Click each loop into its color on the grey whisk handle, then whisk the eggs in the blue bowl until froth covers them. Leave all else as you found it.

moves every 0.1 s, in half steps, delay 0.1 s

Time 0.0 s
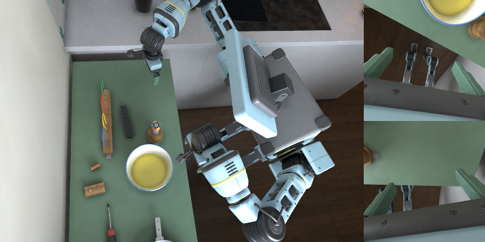C565 R500741414500600500462500592110e547677474 L544733315500600500461500592110e587690254

hold
R500494500 L500494500e496508499
R500480500e504478499 L500480500e487518498
R500462500e508460498 L500464502e484512501
R500450500500500502500e510450498 L502450502500500502500e487500507
R502444500e510448498 L502444500e491490508
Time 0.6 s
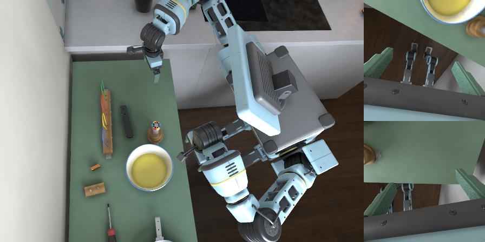C565 R500735414500600500462500592110e548673474 L545727316499600500461500592110e585692254

R502450500e507450496 L500450500e496482509
R500458500498500500500e505452497 L500458500498500500500e498478509
R498460500e505450497 L500460500e500476508
R500458500500500500500e505448495 L500458500500500500500e502474510
R500464500e502450491 L500466500e504480509
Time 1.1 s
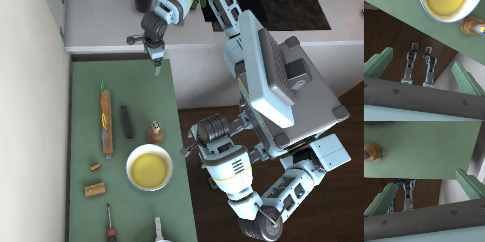C565 R500723414499600499462501592110e550659473 L545715316498600499461500592110e584687256

R500480498502500498500e498456490 L498480500502500498500e504488507
R498500500 L498498500e501502506
L498506498e498510502
hold
hold
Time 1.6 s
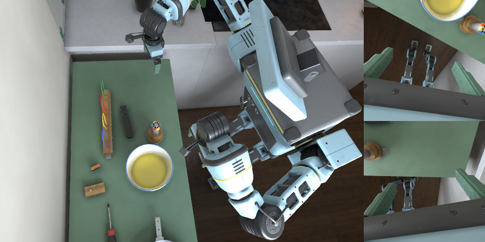C565 R499720414501600500462500592110e550650471 L544711315500600500461500592110e585686258

hold
B501501499
B508505495
B519512488
B532519480
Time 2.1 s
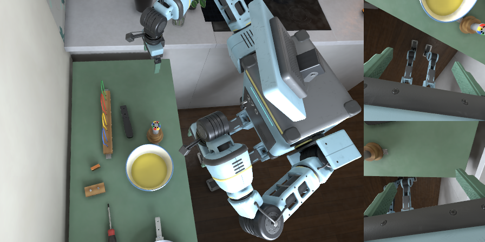C565 R499719414500600499463501593110e550651470 L543710315499600500462500592110e583685257

B542525473
B548529469
B550530468
B548529470
B543526473
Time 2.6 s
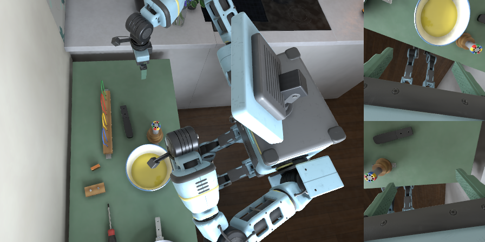C565 R488719407500600500472500596110e544651458 L522711304500600500470500596110e557685242

B534520478
B522513485
B509506494
hold
hold
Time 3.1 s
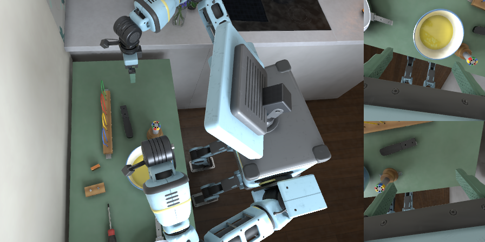C565 R479719402501600500479500598110e539650449 L506711297500600500477500597110e536685233

hold
hold
hold
L500500500
hold
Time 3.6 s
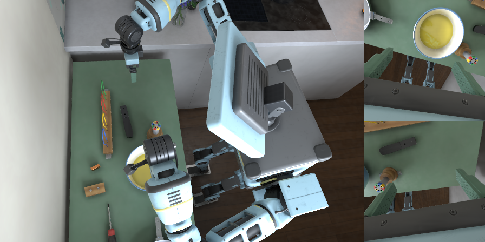C565 R480719402500600500478500598110e540650450 L507711297500600500477500597110e537685234

hold
hold
hold
R498500500
R495500503499496504500
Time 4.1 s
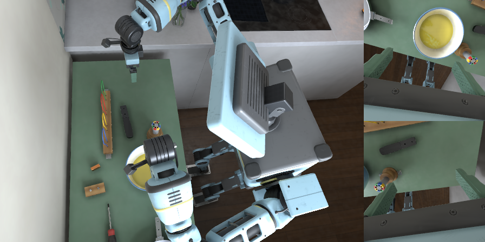C565 R480719402500600500478500598110e540650450 L507711297500600500477500597110e537685234

R489502504498490509500
R483502507498486511500e510502508
R478502511497480515500e512500510
R472500512498474521500e517502515
R468500513497470525500e518506519
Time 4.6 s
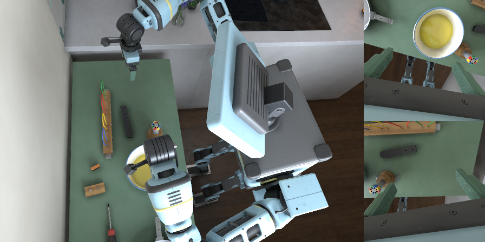C565 R476719404490599497466500594110e541651452 L507711297499600500477500597110e537685234

R464500513500464529500e520510520
R460494512500458533500e523512524
R458494513503454536500e524516526
R457488511504452542500e526518527
R458486506509448545500e526520527
